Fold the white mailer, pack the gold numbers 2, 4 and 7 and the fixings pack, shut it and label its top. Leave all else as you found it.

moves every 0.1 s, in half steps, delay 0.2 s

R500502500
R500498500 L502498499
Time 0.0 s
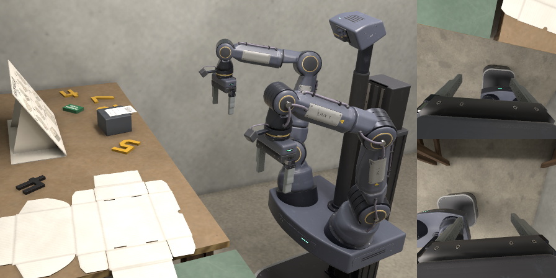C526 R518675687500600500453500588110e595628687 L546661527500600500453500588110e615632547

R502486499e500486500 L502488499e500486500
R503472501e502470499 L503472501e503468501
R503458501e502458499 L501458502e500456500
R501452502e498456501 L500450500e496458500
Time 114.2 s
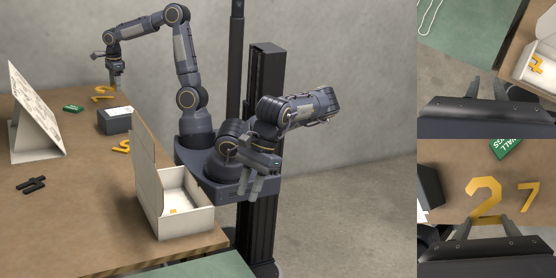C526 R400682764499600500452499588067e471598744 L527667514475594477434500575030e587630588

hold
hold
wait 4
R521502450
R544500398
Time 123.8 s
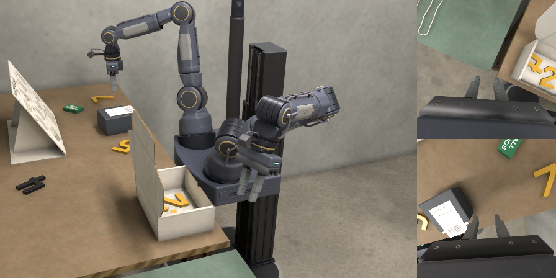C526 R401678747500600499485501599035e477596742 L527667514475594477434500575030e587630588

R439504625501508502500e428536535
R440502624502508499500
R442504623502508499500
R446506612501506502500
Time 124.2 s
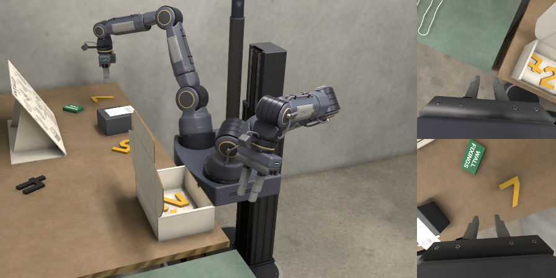C526 R390678770500600500490500599035e463601747 L527667514475594477434500575030e587630588

R456508588501504502500
R468512560501504502500
R483516532
R495516512
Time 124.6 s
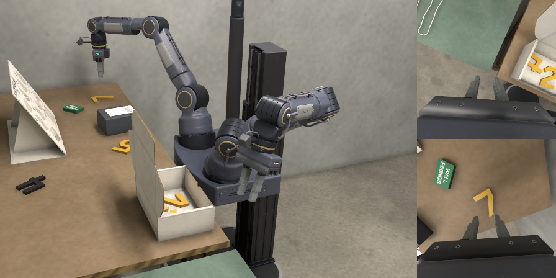C526 R380678793500600500494500600035e448613755 L527667514475594477434500575030e587630588

R499514503
R500510500
hold
hold
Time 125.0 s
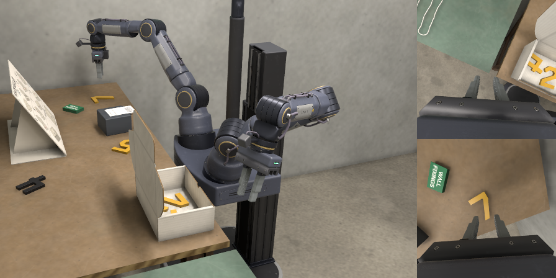C526 R377682797500600500495500600035e445617757 L527667514475594477434500575030e587630588

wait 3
R499500498
hold
hold
R502500499
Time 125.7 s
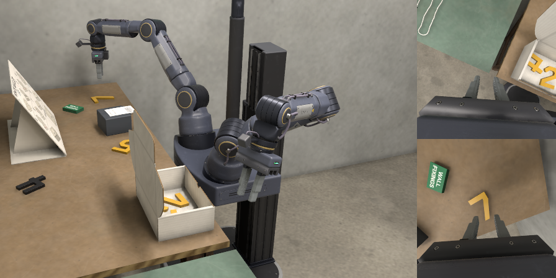C526 R377682797500600500495500600035e445617757 L527667514475594477434500575030e587630588

hold
R500504500
R498540501
R498586501
R498606501
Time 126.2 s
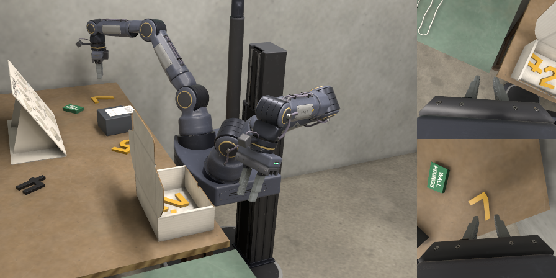C526 R377682796499600500495500600035e445616757 L527667514475594477434500575030e587630588

R499602498
R499584498
R500564500
R500538500
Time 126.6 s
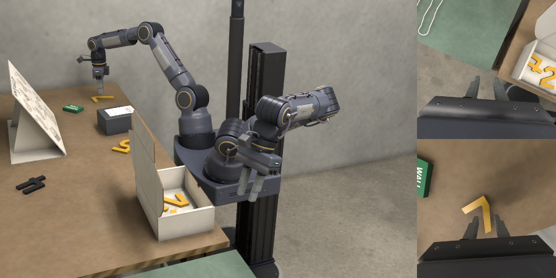C526 R377703796500600500495500600035e442620759 L527667514475594477434500575030e587630588

hold
hold
hold
R500502500500498500465
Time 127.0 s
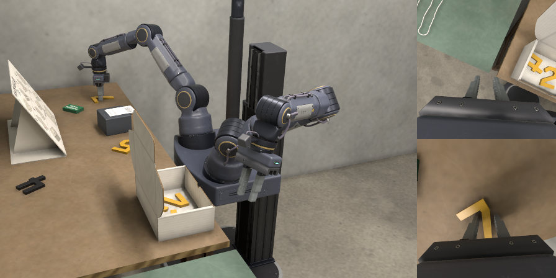C526 R377709796500600500495500600035e440623761 L527667514475594477434500575030e587630588

hold
R500502500500500500500
hold
hold
hold
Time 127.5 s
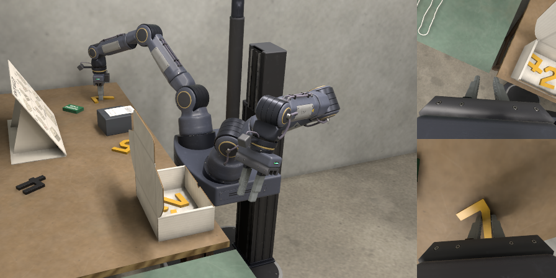C526 R377709796500600500495500600022e440623761 L527667514475594477434500575030e587630588

R503492501
R503470501
R500444500
R499422498
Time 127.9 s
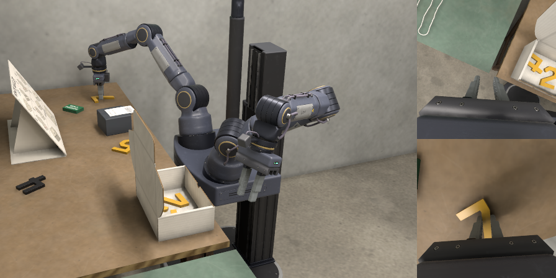C526 R377708796500600500495500600017e440622760 L527667514475594477434500575030e587630588

R500408500
R500400500
R500412500
R502450499
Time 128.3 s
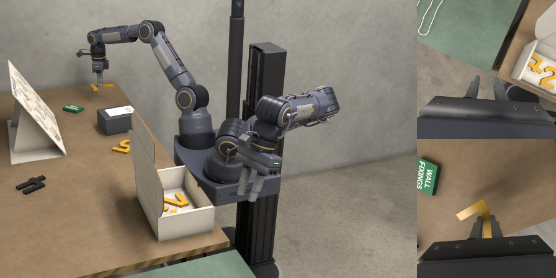C526 R377693796500600500495500600017e443618758 L527667514475594477434500575030e587630588

R503486501
hold
hold
hold
hold
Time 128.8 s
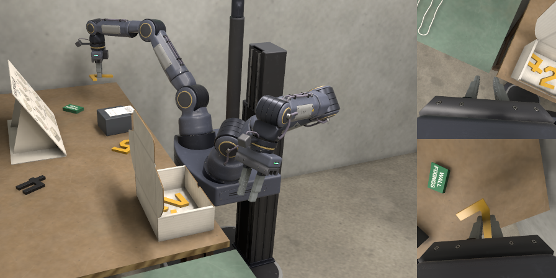C526 R377681796500600500495500600017e444617757 L527667514475594477434500575030e587630588

R498504501
hold
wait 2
R523500449
R546498397
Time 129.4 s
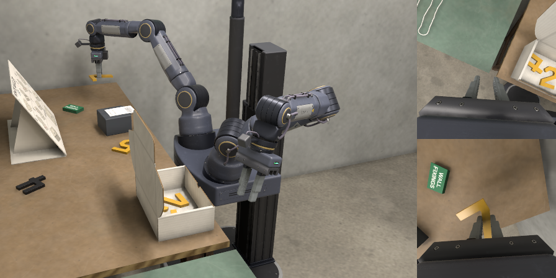C526 R377682796500600500495500600017e444617757 L527667514475594477434500575030e587630588

R557494367
R556498369
R555500372
R555500372
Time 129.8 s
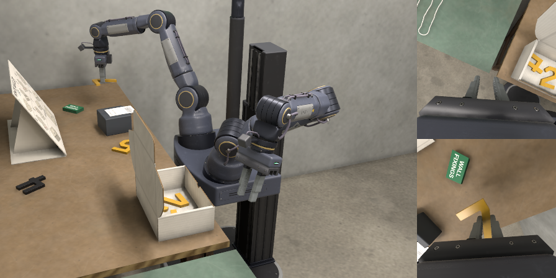C526 R385681776499600501495499600017e455606750 L527667514475594477434500575030e587630588

R555500372
R554498375
R554498370
R554498370
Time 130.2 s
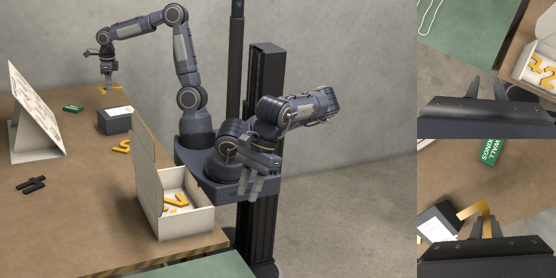C526 R395681753499600501495499600017e470598744 L527667514475594477434500575030e587630588

R554500370
R554500370
R552500371
R552498371
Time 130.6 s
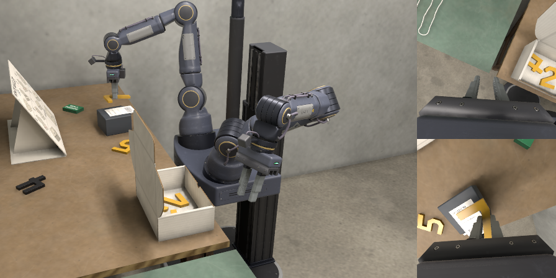C526 R407680726499600501495499600017e479596742 L527667514475594477434500575030e587630588

R552498371
R556498369
R554500370
R554500370
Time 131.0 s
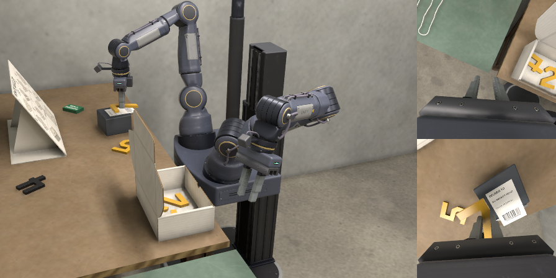C526 R418680699499600501495499600017e478596742 L527667514475594477434500575030e587630588

R552498367e414512466
R553498368e407516452
R552498371
R554498370
